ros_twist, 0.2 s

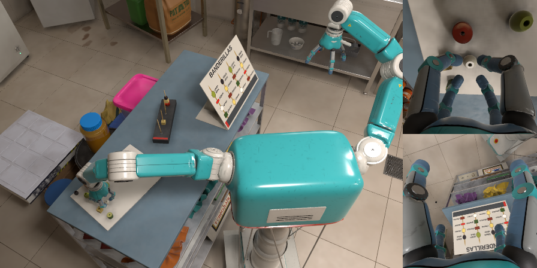R 439 -204 436, 0 0 -100, 0 100 0, 126, tips 0 -73 123, 72 0 123, 0 72 123, -72 0 123. L 72 746 47, 1 -1 -100, 99 13 1, 32, tips 0 23 123, 23 0 123, 0 -23 123, -23 0 123. Base. Camera -608 288 1313, 62 2 -78, -3 -100 -5

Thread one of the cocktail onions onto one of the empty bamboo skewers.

right_twist: {linear: {x: 0.000, y: 0.000, z: 0.000}, angular: {x: 0.00, y: 0.00, z: 0.00}}
right_gripper: {position: 0.126}
right_thumb: {thumb_x: 0.000, thumb_y: 0.000, thumb_z: 0.000}
right_index: {index_x: 0.000, index_y: 0.000, index_z: 0.000}
right_middle: {middle_x: 0.000, middle_y: 0.000, middle_z: 0.000}
right_ring: {ring_x: 0.000, ring_y: 0.000, ring_z: 0.000}
left_twist: {linear: {x: 0.002, y: -0.002, z: -0.074}, angular: {x: 0.00, y: 0.00, z: 0.00}}
left_gripper: {position: 0.024}
left_thumb: {thumb_x: 0.000, thumb_y: -0.019, thumb_z: 0.000}
left_index: {index_x: -0.025, index_y: 0.000, index_z: 0.000}
left_middle: {middle_x: 0.000, middle_y: 0.025, middle_z: 0.000}
left_ring: {ring_x: 0.020, ring_y: 0.000, ring_z: 0.000}
cmd_vel: {linear: {x: 0.000, y: 0.000}, angular: {z: 0.00}}
